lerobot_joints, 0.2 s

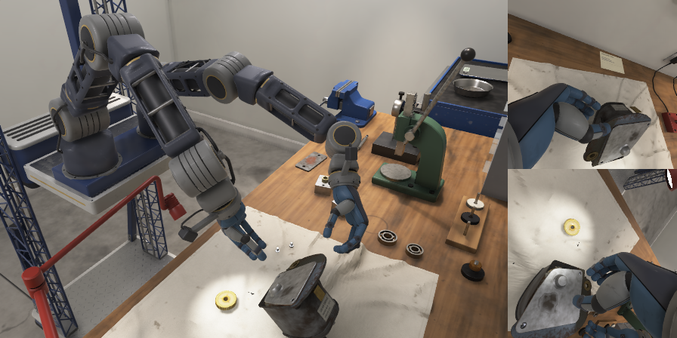R joints 10 43 -7 81 -143 -55 -18, 816 -219 165, 75 9 -66, -61 49 -63, 38, tips 12 14 104, 18 64 105, 3 65 105, -10 65 102. L joints -12 67 -15 44 71 53 23, 928 -110 172, -10 -93 -35, -80 -13 59, 26, tips 13 -18 104, 18 -57 106, 1 -58 105, -11 -56 102. Torso joints 625. Camera 1123 -674 704, -48 70 -54, 83 56 -1
{"right_j1.pos": 10.2, "right_j2.pos": 42.7, "right_j3.pos": -7.2, "right_j4.pos": 80.7, "right_j5.pos": -143.0, "right_j6.pos": -54.5, "right_j7.pos": -18.1, "right_grip.pos": 48, "right_thumb_x.pos": 12.3, "right_thumb_y.pos": 13.7, "right_thumb_z.pos": 104.4, "right_index_x.pos": 17.6, "right_index_y.pos": 64.4, "right_index_z.pos": 105.5, "right_middle_x.pos": 3.4, "right_middle_y.pos": 65.0, "right_middle_z.pos": 105.2, "right_ring_x.pos": -10.2, "right_ring_y.pos": 65.0, "right_ring_z.pos": 102.3, "left_j1.pos": -12.3, "left_j2.pos": 67.5, "left_j3.pos": -15.2, "left_j4.pos": 44.4, "left_j5.pos": 70.8, "left_j6.pos": 52.5, "left_j7.pos": 22.5, "left_grip.pos": 33, "left_thumb_x.pos": 13.0, "left_thumb_y.pos": -18.2, "left_thumb_z.pos": 104.1, "left_index_x.pos": 18.1, "left_index_y.pos": -56.6, "left_index_z.pos": 106.1, "left_middle_x.pos": 0.7, "left_middle_y.pos": -57.8, "left_middle_z.pos": 104.7, "left_ring_x.pos": -11.2, "left_ring_y.pos": -55.8, "left_ring_z.pos": 102.0, "t1.pos": 625.4}

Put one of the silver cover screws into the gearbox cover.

{"right_j1.pos": 10.0, "right_j2.pos": 42.2, "right_j3.pos": -7.4, "right_j4.pos": 80.8, "right_j5.pos": -143.2, "right_j6.pos": -55.0, "right_j7.pos": -17.8, "right_grip.pos": 49, "right_thumb_x.pos": 12.5, "right_thumb_y.pos": 13.5, "right_thumb_z.pos": 104.4, "right_index_x.pos": 17.5, "right_index_y.pos": 65.0, "right_index_z.pos": 105.5, "right_middle_x.pos": 3.6, "right_middle_y.pos": 65.9, "right_middle_z.pos": 105.1, "right_ring_x.pos": -10.2, "right_ring_y.pos": 65.9, "right_ring_z.pos": 102.3, "left_j1.pos": -11.9, "left_j2.pos": 66.8, "left_j3.pos": -15.1, "left_j4.pos": 45.2, "left_j5.pos": 70.7, "left_j6.pos": 52.9, "left_j7.pos": 22.0, "left_grip.pos": 43, "left_thumb_x.pos": 13.0, "left_thumb_y.pos": -15.7, "left_thumb_z.pos": 104.3, "left_index_x.pos": 17.5, "left_index_y.pos": -63.4, "left_index_z.pos": 105.3, "left_middle_x.pos": 2.4, "left_middle_y.pos": -62.0, "left_middle_z.pos": 105.4, "left_ring_x.pos": -10.2, "left_ring_y.pos": -62.8, "left_ring_z.pos": 102.0, "t1.pos": 625.4}
